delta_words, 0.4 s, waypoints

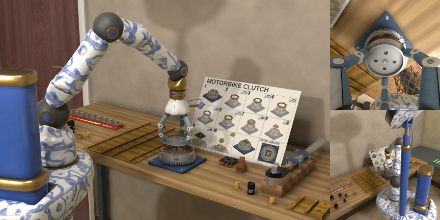R 45 592 1664, 1 100 0, -32 0 -95, 87, tips 0 -50 147, 45 26 147, -45 26 147. Base. Camera 693, 0 28 96, 100 0 0

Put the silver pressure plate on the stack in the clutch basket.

R down 30 close 15t500510499i485492498m515492498
